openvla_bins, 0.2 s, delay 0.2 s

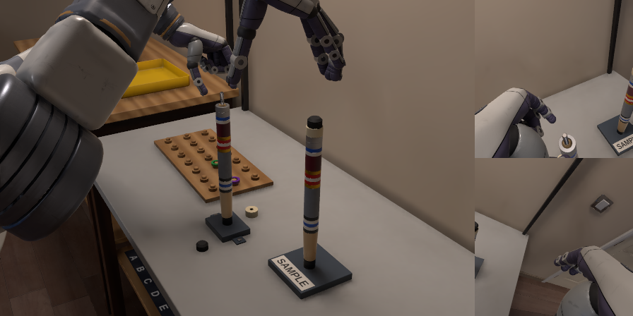R 54 -106 660, 3 90 44, 98 -11 16, 96, tips 15 -12 123, 21 106 124, 4 106 125, -13 107 122, -28 104 102. L -38 -146 1085, 25 97 7, -91 25 -34, 31, tips 15 -15 124, 15 -79 126, 7 -44 70, -10 -40 61, -22 -40 55. Base. Camera 1424, -3 -90 -44

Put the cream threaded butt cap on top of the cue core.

128 128 128 128 128 128 255 128 128 128 128 128 128 128 128 128 128 128 128 128 128 128 128 125 130 140 150 140 83 128 128 128 128 128 128 128 128 128 128 128 129 128 128 128 128 128 128
